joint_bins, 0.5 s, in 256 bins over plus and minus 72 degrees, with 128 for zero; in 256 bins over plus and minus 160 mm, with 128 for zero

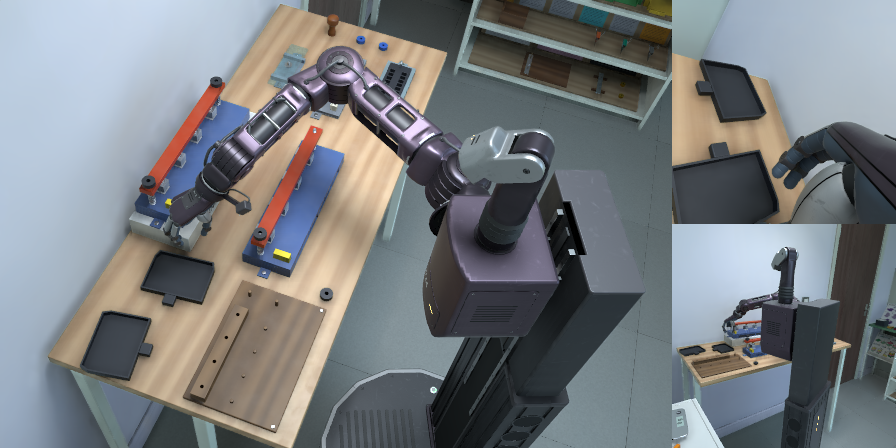R joints 104 54 -115 102 73 -43 36, 555 -195 117, 0 -1 -100, 94 35 -1, 36, tips 12 15 104, 20 64 105, 5 64 105, -9 34 55, -18 33 50. Torso joints 703. Base. Camera 405 624 1284, -9 -59 -80, -100 5 8

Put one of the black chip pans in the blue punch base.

116 117 135 107 164 135 65 115 128 128 128 128 128 128 128 128 128 128 128 128 128 128 128 128 128 128 128
